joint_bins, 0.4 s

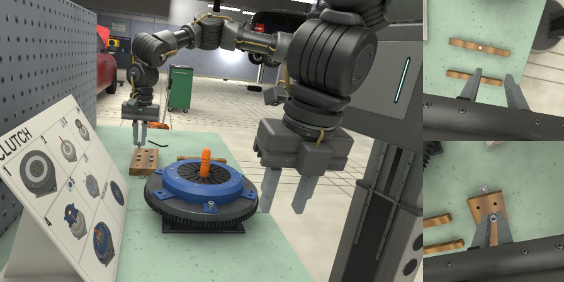R joints 100 33 -124 69 -65 18 -127, 620 -381 111, 1 0 -100, 97 -26 1, 12. L joints 109 34 -109 102 -70 19 -126, 526 216 212, -4 -17 -98, -97 25 -1, 40. Torso joints 798. Base. Camera 789 509 406, -41 -86 -29, -91 39 12

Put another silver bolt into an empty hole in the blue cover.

140 134 150 197 113 107 185 0 128 128 128 128 128 128 128 93 128 128 128 128
